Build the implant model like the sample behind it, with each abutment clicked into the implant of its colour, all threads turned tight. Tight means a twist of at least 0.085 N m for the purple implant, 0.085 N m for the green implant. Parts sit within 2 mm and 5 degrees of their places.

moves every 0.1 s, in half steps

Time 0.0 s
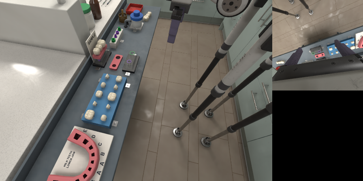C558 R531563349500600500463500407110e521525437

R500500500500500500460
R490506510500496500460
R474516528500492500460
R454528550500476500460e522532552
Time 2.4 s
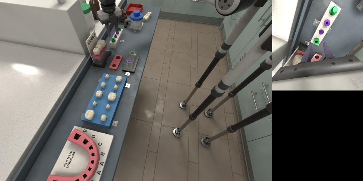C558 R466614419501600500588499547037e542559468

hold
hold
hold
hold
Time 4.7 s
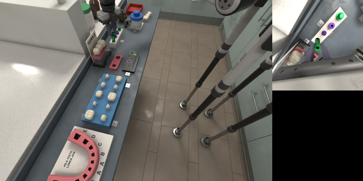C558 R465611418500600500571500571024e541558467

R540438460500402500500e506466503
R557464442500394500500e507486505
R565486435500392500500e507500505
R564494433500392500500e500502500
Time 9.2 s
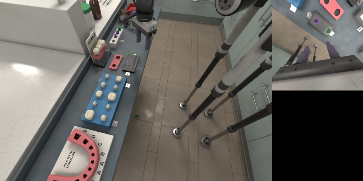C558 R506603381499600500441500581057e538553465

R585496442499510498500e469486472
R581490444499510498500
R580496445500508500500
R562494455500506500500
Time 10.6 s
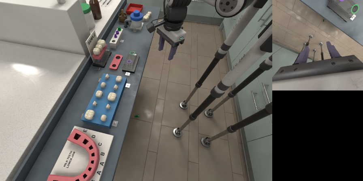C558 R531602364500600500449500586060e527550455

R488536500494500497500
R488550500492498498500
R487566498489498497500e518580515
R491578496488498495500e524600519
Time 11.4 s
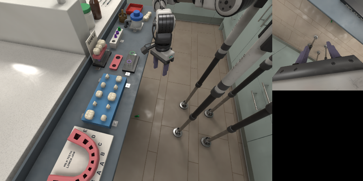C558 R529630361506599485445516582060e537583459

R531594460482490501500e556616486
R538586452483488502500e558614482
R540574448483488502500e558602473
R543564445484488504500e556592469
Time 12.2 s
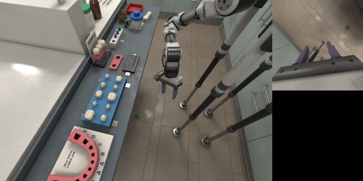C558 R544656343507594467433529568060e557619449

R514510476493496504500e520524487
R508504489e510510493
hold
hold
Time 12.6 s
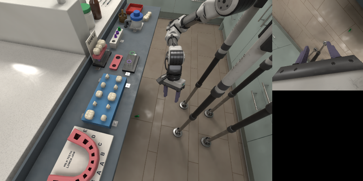C558 R547658339506593463431530565060e560622447

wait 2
R500504500
R500510500e500510500
R500518500e499520498
R500524500e499528498
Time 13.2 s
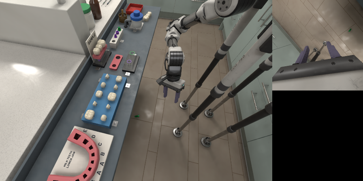C558 R547660339506593463431530565060e560624447

R500530500e499532498
R500538500e500538500
R500544500e500544500
R500550500e500544500
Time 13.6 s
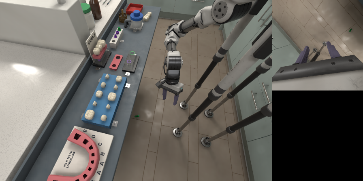C558 R547667339506593463431530565060e560631447

R500556500e501544502
R498554501e501544502
R498550501e500546500
R500544500e500546500
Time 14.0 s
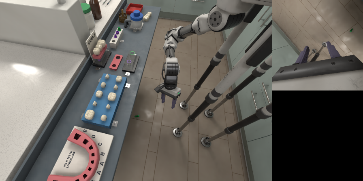C558 R546678339506593463431530565060e560640448

R502542499e500546500
R500542500e500544500
R500546500e500544500
R500544500e500544500
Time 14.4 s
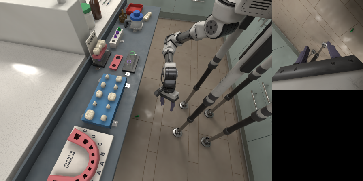C558 R546687339506593463431530565060e560649448

R500546500e500544500
R500544500e500544500
R501544502e500544500
R501544502e500546500
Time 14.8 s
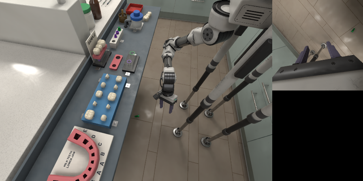C558 R546696339506593463431530565060e560658448

R500544500e499548498
R500548500e499548498
R500546500e499548498
R500548500e500548500
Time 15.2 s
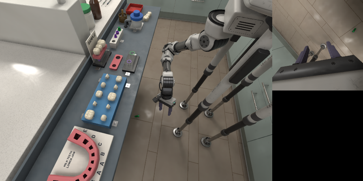C558 R547705339506593463431530565060e560667448

R500546500e499548498
R500548500e500548500
R500550500e500548500
R500548500e500548500
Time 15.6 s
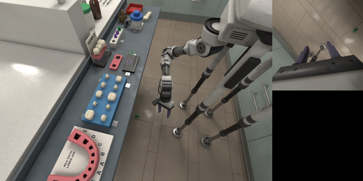C558 R547713339506593463431530565060e560677448

R500548500e500548500
R500548500e500548500
R500548500e500548500
R500548500e500548500
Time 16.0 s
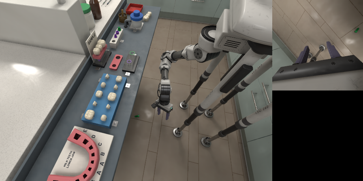C558 R547724339506593463431530565060e560687448

R500548500e500546500
R500544500e499546498
R500546500e500546500
R500544500e500546500
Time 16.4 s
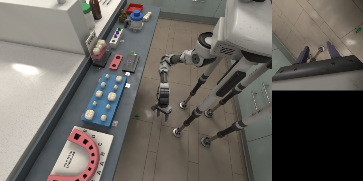C558 R547732339506593463431530565060e560696448

R500548500e500546500
R500546500e500546500
R500546500e500546500
R500544500e500546500
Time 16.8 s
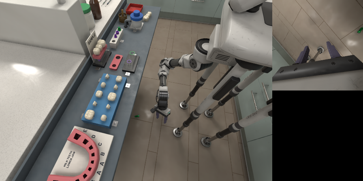C558 R547743339506593463431530565060e560705448

R500546500e500546500
R500546500e500546500
R500544500e499546498
R500538500e499546498
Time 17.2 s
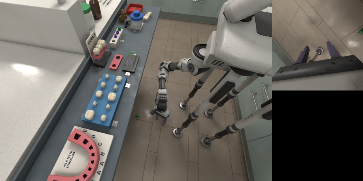C558 R547752339506593463431530565060e560714448

R500532500e498546496
R500526500e499536498
R500520500e499524498
R500512500e500510500
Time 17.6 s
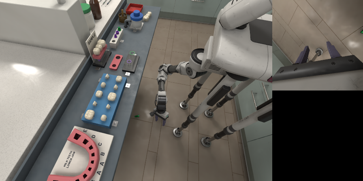C558 R546757339506593463431530565060e560722447

hold
hold
R489522513501502502479
R476544527502506504500
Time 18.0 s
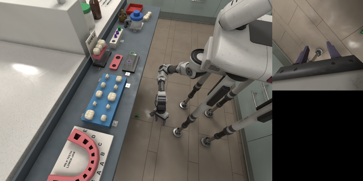C558 R546758339506593463431530565060e560722448

R464566542502512508500e534482538
R458574548503520510500e545486537
R452582554505526513500e549490532
R450582555504528516500e547492527
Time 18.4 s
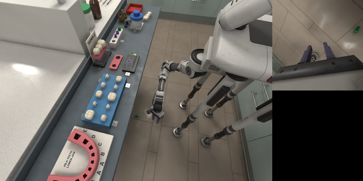C558 R538773348495594465438524574039e568718455

R451584556504528516500e547498520
R451582556504526516500e545502512
R451582556506528515500e545510503
R451582556507528517500e544514497
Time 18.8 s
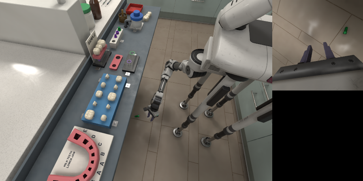C558 R529788358481593470448517584039e577719458

R451582556506528515500e544520489
R451580556504528516500e542522486
R452580558504528516500e541526480
R454580557507528517500e523522480
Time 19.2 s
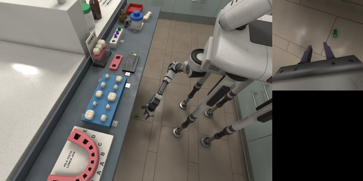C558 R518806371464591479466508594039e585723455

R454580557507528517500e503518480
R454582557506526515500e488514482
R454580557503524514500e481514481
R456576553503522514500e471512480
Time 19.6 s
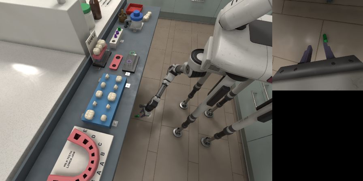C558 R510820381453588489481502598039e584726451

R464562542503516510500e474512482
R474546532
R487526518
hold
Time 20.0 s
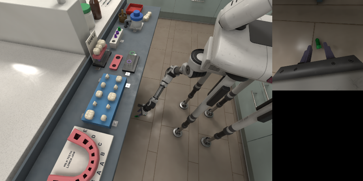C558 R504832389448585495490500600039e580728449

R500500500
hold
hold
Re494498501
R499500498e474488507
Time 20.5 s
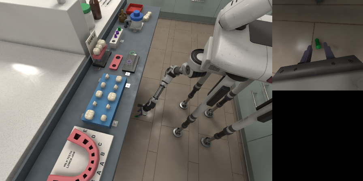C558 R504832389448585495490500600039e580728449

Re454480511
Re445474512
R500500500e444474510
R501510497499500503500e459486500
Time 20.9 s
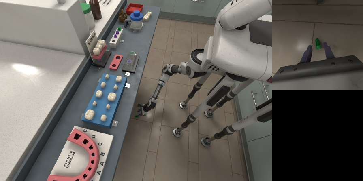C558 R503832389447585495490500600039e570723451

R500530496500498504500e485508485
R498546496499496507500
R496552497499496510500
R499550498498496508500
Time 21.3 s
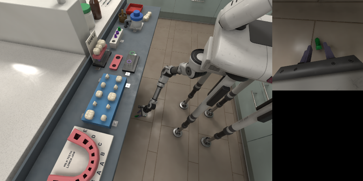C558 R503840389444582493488500599039e570727446

R501544497
R500536500501498502500
R500528500
R500520500e495506487
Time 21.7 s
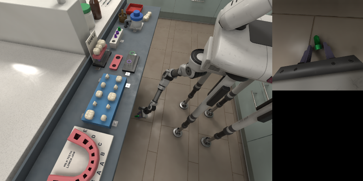C558 R503847388442581492486500599039e572731441

hold
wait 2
R500500500
R500498500500500500478
hold
